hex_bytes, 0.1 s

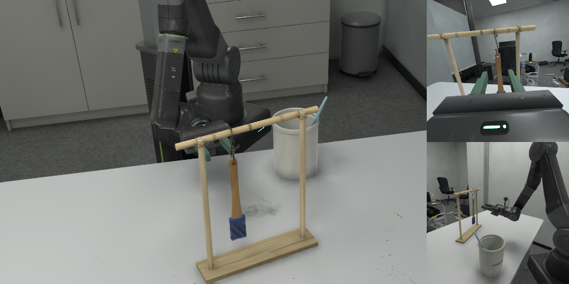R -41 695 1104, 33 -10 -94, -94 0 -33, 45. Camera 1677, -4 52 86, 100 8 0

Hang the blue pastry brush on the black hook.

done
